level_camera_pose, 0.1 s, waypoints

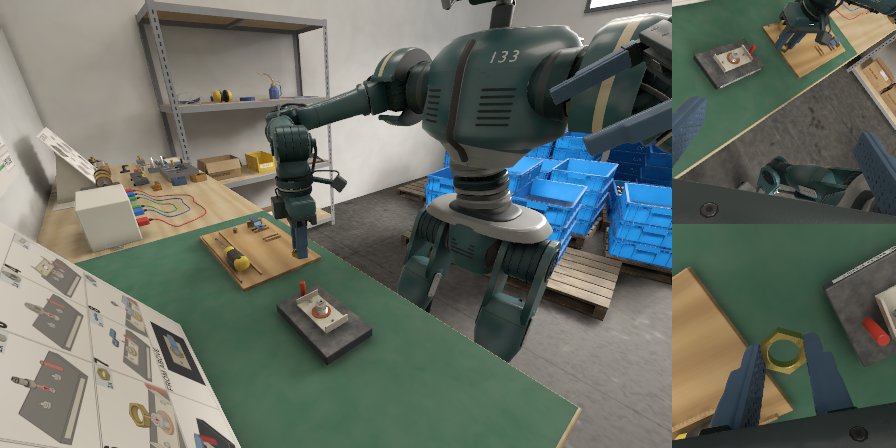R -84 299 541, -1 100 2, 35 3 -94, 29. L 269 38 355, -74 55 38, 22 -34 92, 110. Base. Camera 388, -1 42 91, 100 3 0
R479575385499600502535503406029 L567509339426555538522466592110 B500500500

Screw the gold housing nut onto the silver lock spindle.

R489576352498600501600502491000
